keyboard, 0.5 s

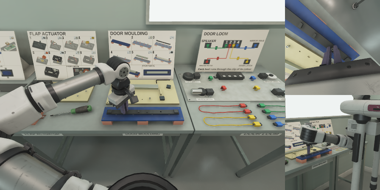R -84 459 375, 0 100 -1, -59 -1 -81, 9. Base. Head 0 44. Camera 508, 0 69 72, 100 0 0

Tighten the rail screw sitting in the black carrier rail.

> e57 x8
